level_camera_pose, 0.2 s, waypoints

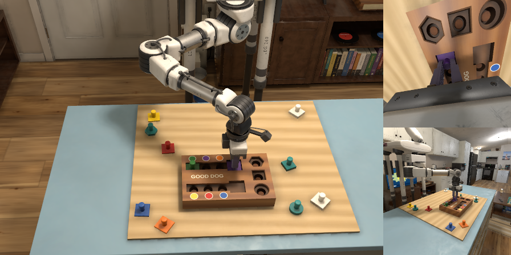R 136 1021 872, 0 100 0, 3 0 -100, 17. Base. Camera 1093, 0 71 71, 100 0 0
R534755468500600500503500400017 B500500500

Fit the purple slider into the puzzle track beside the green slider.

R530755468500600500503500400007
